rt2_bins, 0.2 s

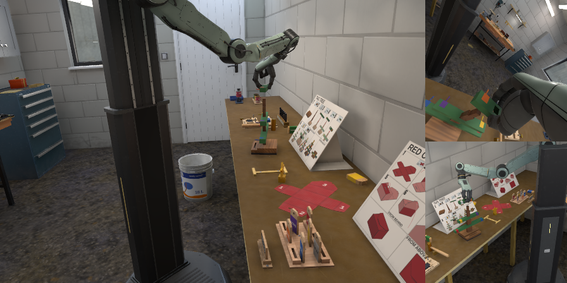R 54 642 348, -10 18 -98, -90 -44 1, 24, tips 19 34 148, 30 77 150, 7 78 149, -14 52 67. Base. Camera 1063 -640 601, -71 63 -32, 68 73 -6

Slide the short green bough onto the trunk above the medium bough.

0 128 123 115 128 127 146 233 128 128 128 128 128 128 128 128 128 128 128 128 128 128 128
